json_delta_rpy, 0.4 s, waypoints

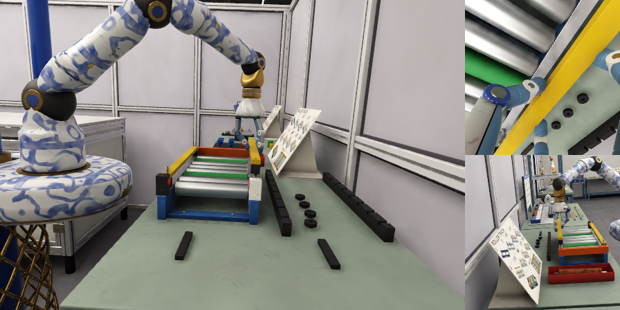R 555 206 148, 1 -1 -100, 100 1 1, 71, tips 0 -4 146, 56 30 146, -56 29 146. Base. Camera 533 -672 286, -3 98 -19, 100 4 4

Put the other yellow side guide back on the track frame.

{"arm": {"position": {"x": -0.3, "y": 0.9, "z": -28.2}, "rotation": {"roll": 0.0, "pitch": 0.0, "yaw": -0.1}, "grip": 0.49, "thumb": {"thumb_x": 0.0, "thumb_y": 7.6, "thumb_z": -4.2}, "index": {"index_x": 0.8, "index_y": -4.5, "index_z": -0.1}, "middle": {"middle_x": -1.3, "middle_y": -4.8, "middle_z": -0.1}}}
